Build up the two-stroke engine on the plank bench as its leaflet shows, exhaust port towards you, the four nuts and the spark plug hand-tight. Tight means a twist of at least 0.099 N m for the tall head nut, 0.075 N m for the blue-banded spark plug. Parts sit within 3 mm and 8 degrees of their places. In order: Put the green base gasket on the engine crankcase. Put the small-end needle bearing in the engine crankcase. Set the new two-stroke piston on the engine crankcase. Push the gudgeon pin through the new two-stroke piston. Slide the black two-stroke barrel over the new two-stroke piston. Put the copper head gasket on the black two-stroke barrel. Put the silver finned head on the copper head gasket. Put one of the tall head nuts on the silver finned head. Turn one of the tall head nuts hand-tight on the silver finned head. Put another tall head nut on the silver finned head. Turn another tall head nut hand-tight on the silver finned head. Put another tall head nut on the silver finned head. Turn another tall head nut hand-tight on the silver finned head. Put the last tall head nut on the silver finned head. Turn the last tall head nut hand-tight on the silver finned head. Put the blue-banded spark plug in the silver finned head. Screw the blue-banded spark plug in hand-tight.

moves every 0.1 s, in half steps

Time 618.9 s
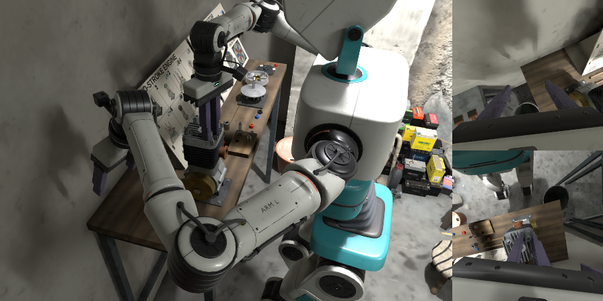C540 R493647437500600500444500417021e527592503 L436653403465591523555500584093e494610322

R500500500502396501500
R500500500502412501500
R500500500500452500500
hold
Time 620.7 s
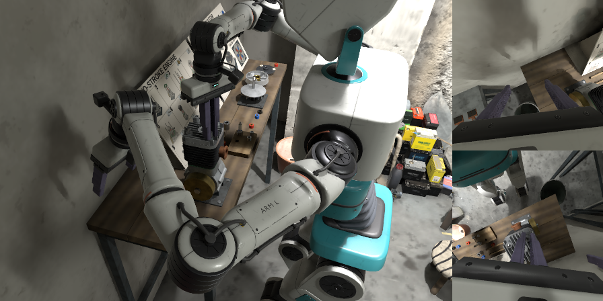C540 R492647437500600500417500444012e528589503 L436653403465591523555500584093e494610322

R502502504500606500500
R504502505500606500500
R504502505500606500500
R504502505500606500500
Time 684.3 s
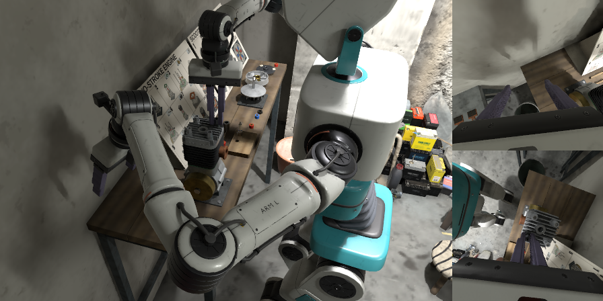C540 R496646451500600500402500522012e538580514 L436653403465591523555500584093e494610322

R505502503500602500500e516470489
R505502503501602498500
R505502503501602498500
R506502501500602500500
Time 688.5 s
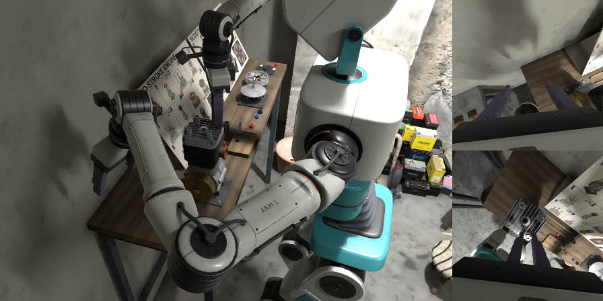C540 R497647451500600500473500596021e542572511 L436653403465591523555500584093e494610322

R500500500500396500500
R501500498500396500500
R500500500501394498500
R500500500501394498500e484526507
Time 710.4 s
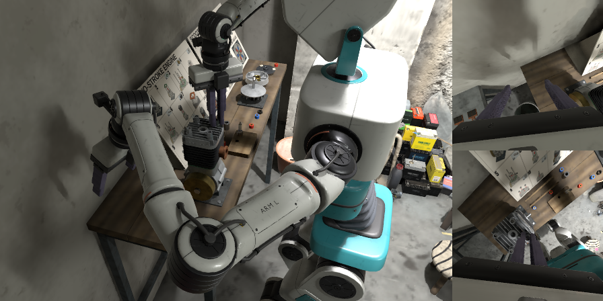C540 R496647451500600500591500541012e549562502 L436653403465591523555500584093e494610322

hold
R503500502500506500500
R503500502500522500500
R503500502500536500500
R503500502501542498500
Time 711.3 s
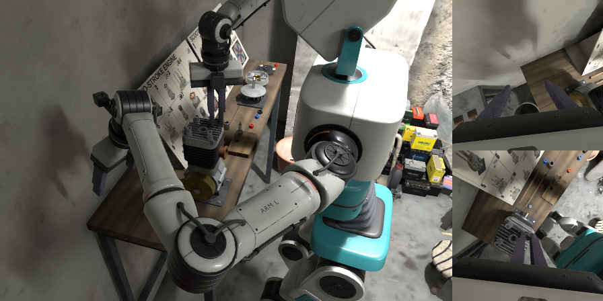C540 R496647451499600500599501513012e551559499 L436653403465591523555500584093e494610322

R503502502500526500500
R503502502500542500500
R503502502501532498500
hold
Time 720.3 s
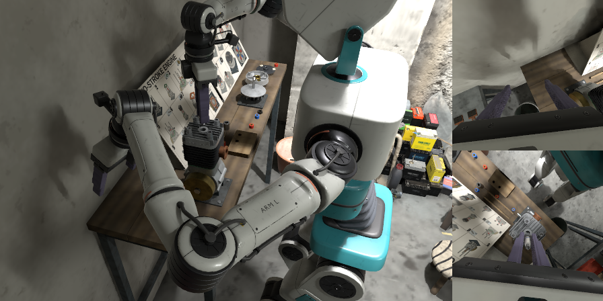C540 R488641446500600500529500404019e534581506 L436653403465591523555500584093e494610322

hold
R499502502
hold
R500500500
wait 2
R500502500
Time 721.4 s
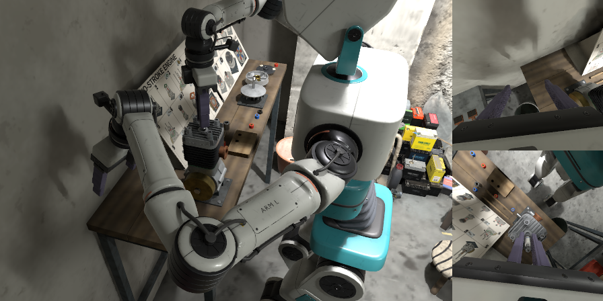C540 R488644446500600500529500404019e533582506 L436653403465591523555500584093e494610322

R500510500
hold
hold
hold
R500504500
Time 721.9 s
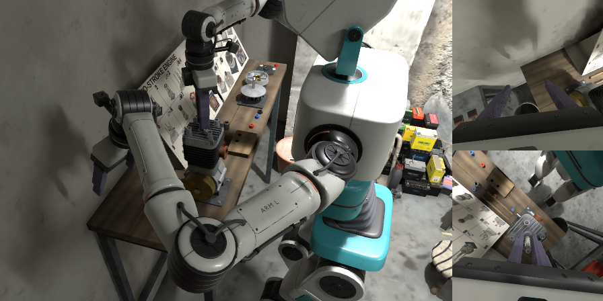C540 R488645446500600500529500404019e533582506 L436653403465591523555500584093e494610322

R500508500
R502506501501500498500
hold
hold
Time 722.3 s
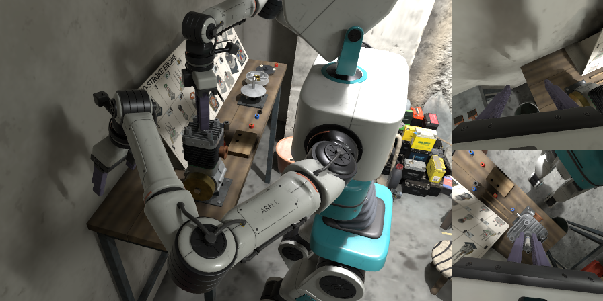C540 R487646446500600500529500404019e533582506 L436653403465591523555500584093e494610322

R502502501501544498500
R502502501501590498500
R502504501501606498500e512476489
R502504501501606498500
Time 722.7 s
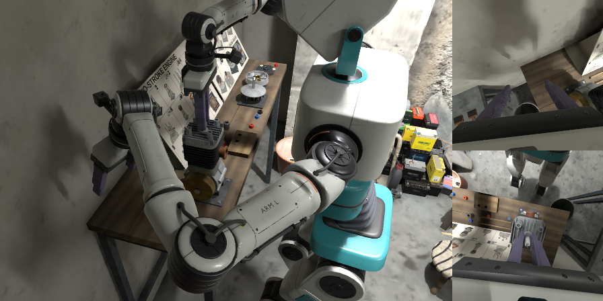C540 R487646446500600500466500406019e535579505 L436653403465591523555500584093e494610322

R501504503501606498500
R501504503501604498500e516474486
R502504504501604498500
R502504504500606500500
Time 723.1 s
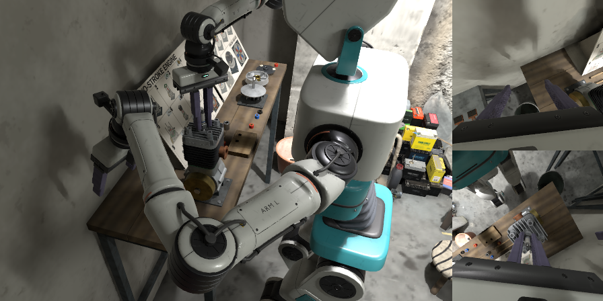C540 R487646446500600500409500459019e538573502 L436653403465591523555500584093e494610322

R502504504501606498500
R502504504501606498500e518472478
R502504504503606499500
R504504505503606499500
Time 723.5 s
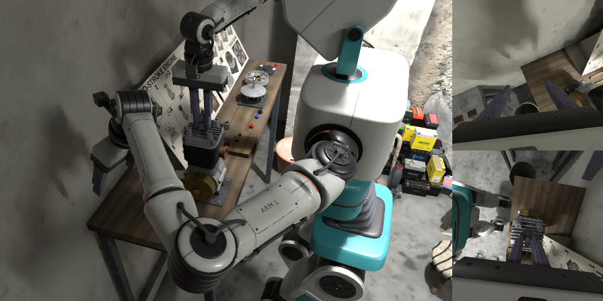C540 R487646446500600500408500538019e541567497 L436653403465591523555500584093e494610322

R504504505501606498500
R505504503501606498500e523474467
R505504503503606499500
R505504503503606499500e516484475
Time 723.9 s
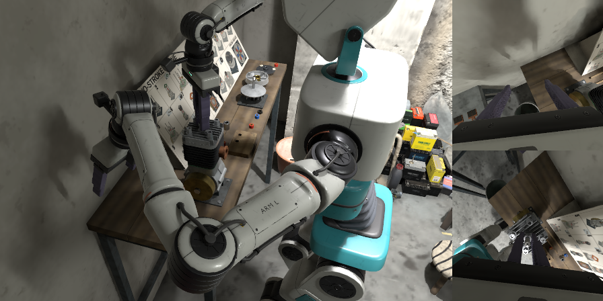C540 R487646446500600500464500593019e546562491 L436653403465591523555500584093e494610322

R505504503501604498500e507492488
R505504503501604498500e502498497
R505504503501606498500e500502500
R506504501501606498500e499502502
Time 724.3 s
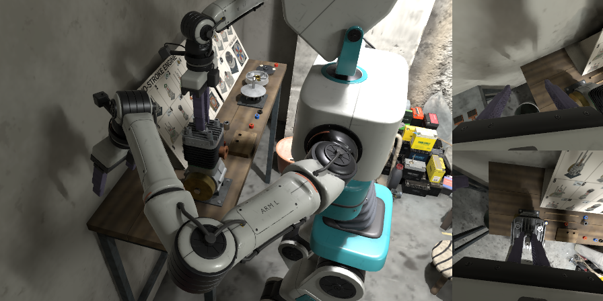C540 R487646446499600500543501590019e547561490 L436653403465591523555500584093e494610322

R506504501501606498500e498500499
R506504501501604498500e496502502
R504504500501604498500e497502501
R504504500499606497500e501500498
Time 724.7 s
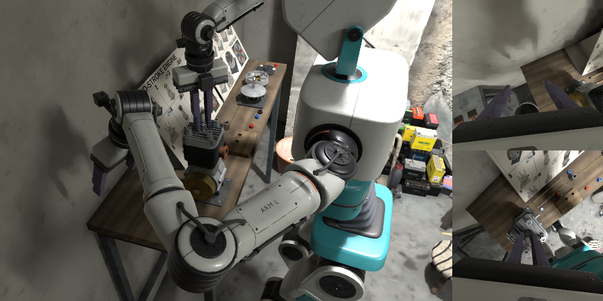C540 R487646446500600500595500532019e547561490 L436653403465591523555500584093e494610322

R504504500501606498500e501500498
R504504500501598498500
R504504500499560497500
R503504499501520498500
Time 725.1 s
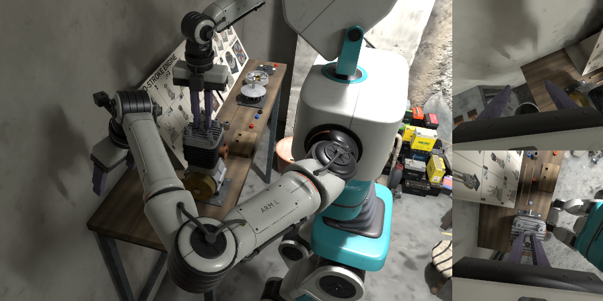C540 R487646446500600500597500475019e548560488 L436653403465591523555500584093e494610322

hold
hold
R500500500500500500500
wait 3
R500500500500498500510
hold
R500500500500500500500
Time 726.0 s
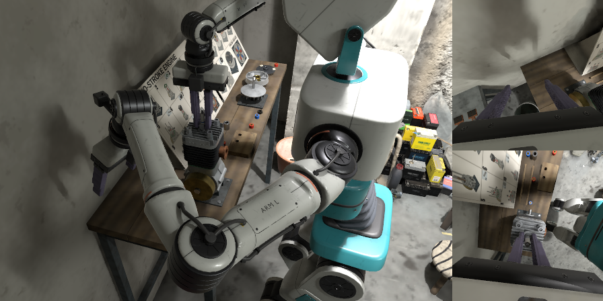C540 R487646446500600500597500475019e548560488 L436653403465591523555500584093e494610322

hold
R500500500500498500500
R500502500500462500500
R503502499500420500500
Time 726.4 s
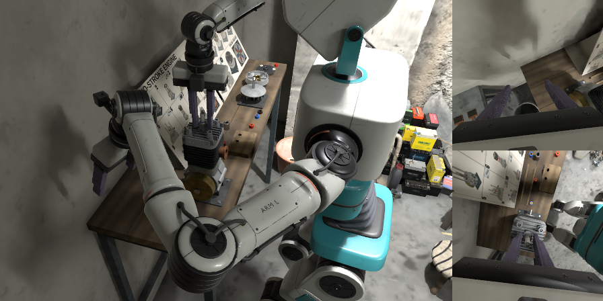C540 R487646446500600500599500487029e547561489 L436653403465591523555500584093e494610322

R502502501500400500500
R502502501501396498500
R500500500500396500500
R500500500500394500500
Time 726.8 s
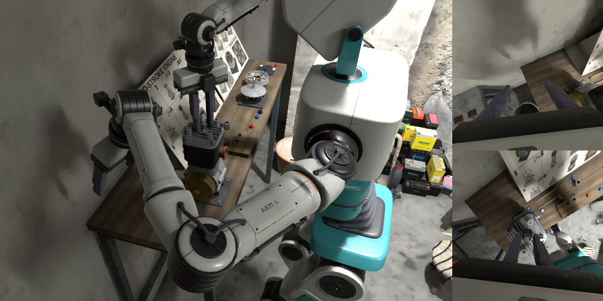C540 R488646446500600500580500560029e543566496 L436653403465591523555500584093e494610322

R500500500500394500500
R500500500500396500500e484522518
R500500500500396500500
R501502498500394500500
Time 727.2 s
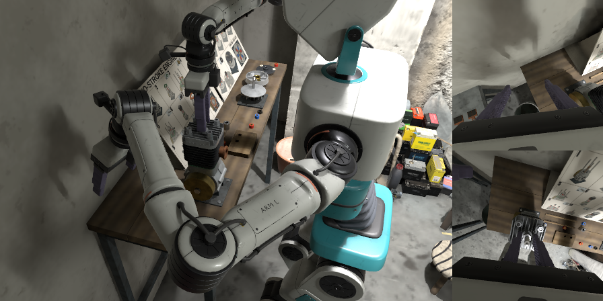C540 R488646446500600500512500599029e539571501 L436653403465591523555500584093e494610322

R500502500500394500500
R499500502501396498500
R500500500501396498500e487522509
R501500498500396500500
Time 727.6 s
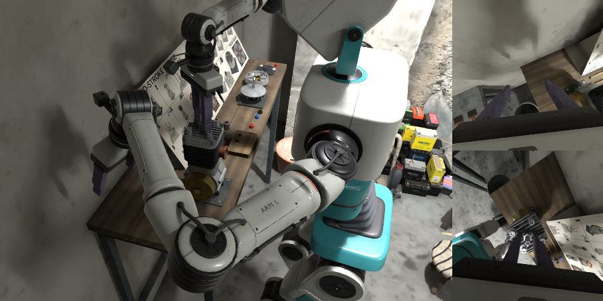C540 R488646447500600501437500577029e535577504 L436653403465591523555500584093e494610322

R500500500500394500500
R500500500500394500500
R500500500500396500500
R500500500501396498500e490520505
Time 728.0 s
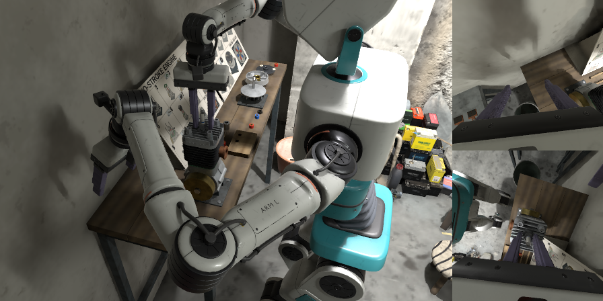C540 R488646446499600500400499508029e533583507 L436653403465591523555500584093e494610322

R500500500501394498500
R500500500500394500500
R500502500500396500500
R500500500501396498500
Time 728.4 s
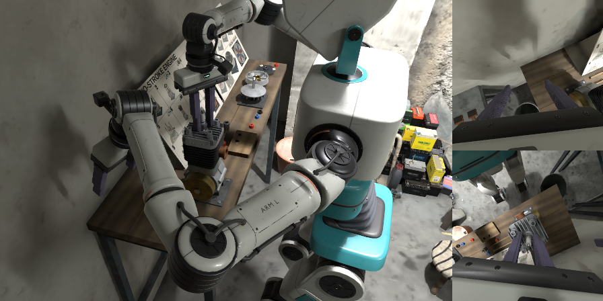C540 R488646447500600500425500434029e530588508 L436653403465591523555500584093e494610322

R500500500501394498500e494514499
R500500500500394500500
R500500500500396500500
R500500500500398500500
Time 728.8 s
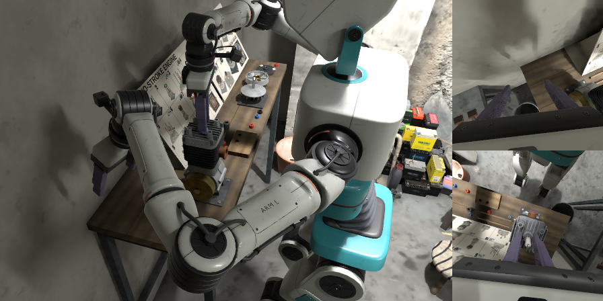C540 R488646446500600500496500400029e529591508 L436653403465591523555500584093e494610322

R500502500500430500500
hold
R500500500500496500500
R500500500500500500470
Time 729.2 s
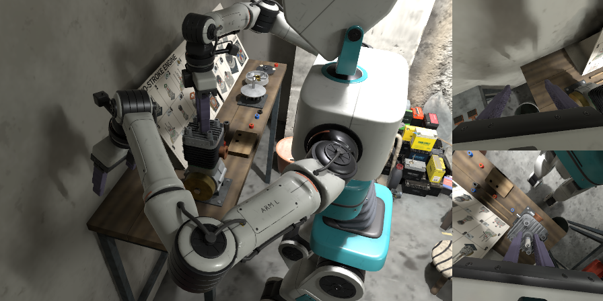C540 R488647447500600500527500404029e528593508 L436653403465591523555500584093e494610322

hold
hold
hold
R500500500500504500500
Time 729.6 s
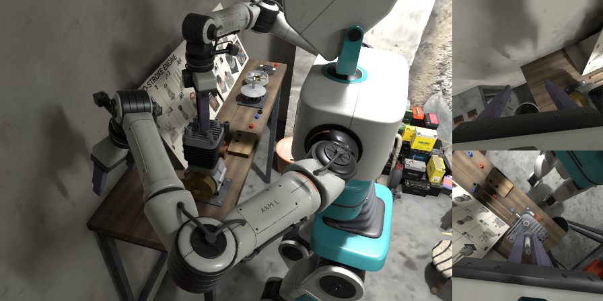C540 R488647446500600500527500404019e528593508 L436653403465591523555500584093e494610322

R500500500500538500500
R500500500500580500500
R499500502500602500500
R499500502500608500500e509476496
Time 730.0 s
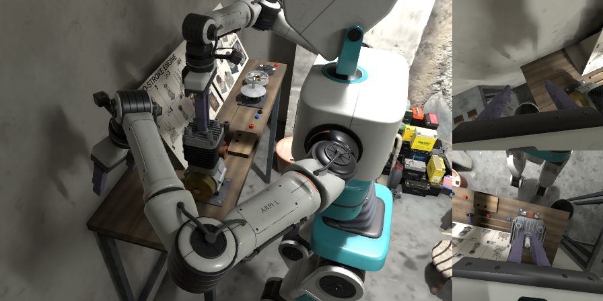C540 R488647446500600500467500406019e529591508 L436653403465591523555500584093e494610322

R501500503500610500500
R501500503500610500500
R501500503501608498500
R500500504500608500500
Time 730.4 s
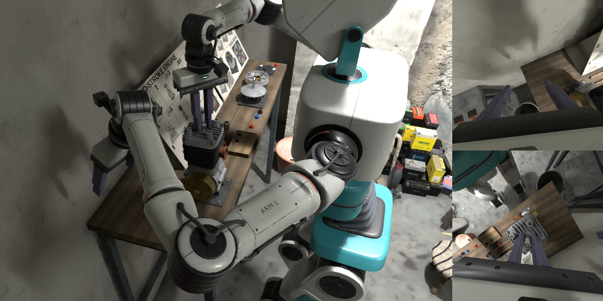C540 R487647446500600500408500461019e531587507 L436653403465591523555500584093e494610322

R501500506500610500500e512472496
R501500506501610498500
R504500505500608500500
R504500505500608500500
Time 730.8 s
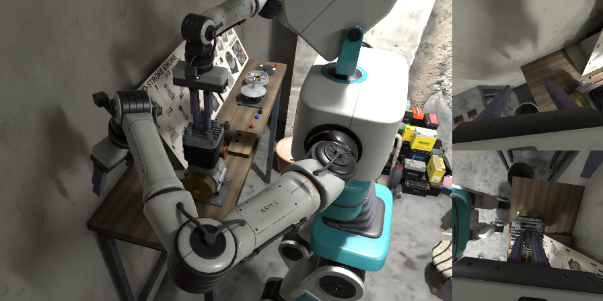C540 R487647446500600500409500542019e533581506 L436653403465591523555500584093e494610322

R504500505501608498500
R504500505501608498500e516470486
R507500504501608498500
R507500504501610498500
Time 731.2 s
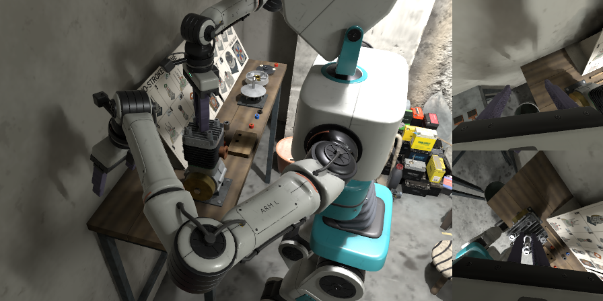C540 R487647446499600500469500595019e536575503 L436653403465591523555500584093e494610322

R507500504501610498500
R508500503501608498500
R506500501501608498500
R506500501500608500500e522470476
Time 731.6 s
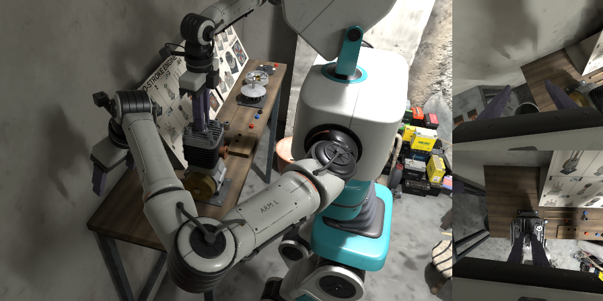C540 R487647446500600500550500587019e539570500 L436653403465591523555500584093e494610322

R507500500500608500500
R507500500500608500500
R506500499500608500500
R506500499500608500500
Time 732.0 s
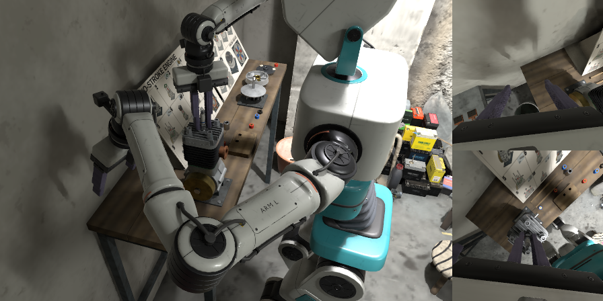C540 R487647447500600500598500522019e544564494 L436653403465591523555500584093e494610323

R506500499500608500500
R504500498500606500500e522476462
R503500499500572500500
hold
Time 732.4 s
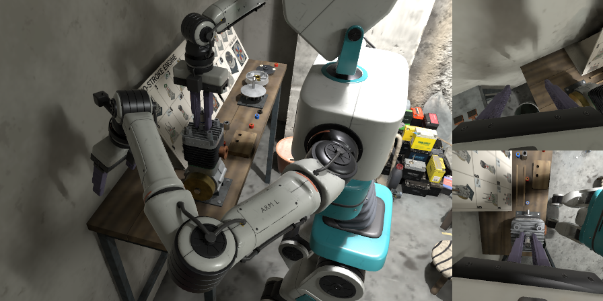C540 R487647447500600500592500460019e548560487 L436653403465591523555500584093e494610322

R503500499500504500500
hold
R503500499500500500510
hold
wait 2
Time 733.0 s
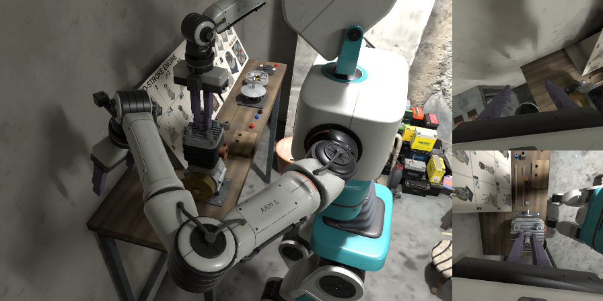C540 R487647447500600500591500459023e548560487 L436653403465591523555500584093e494610322

hold
hold
R498500499500496500500
R498500499500462500500
